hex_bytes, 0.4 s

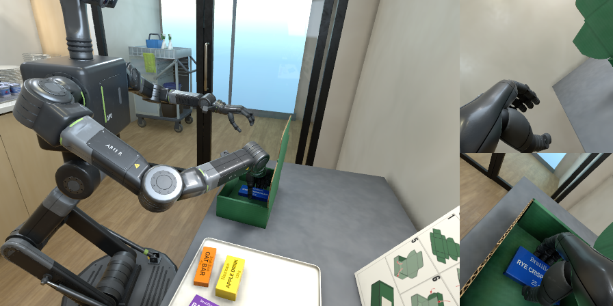R 112 538 805, 0 100 0, 32 0 95, 50, tips 15 14 125, 21 79 125, 4 79 125, -12 79 122, -27 75 109. L 94 410 1157, 58 79 -20, -74 62 26, 54, tips 15 -12 124, 21 -81 125, 4 -82 125, -12 -82 122, -28 -84 109. Base. Camera 557, 2 43 90, 100 -5 0

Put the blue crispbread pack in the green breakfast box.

7F77FF7EB8008008006E48096BF83280D8B581280387780D80684E80A8018238008008008008008008006ED800800800800800800800800800800800800800800800800800800
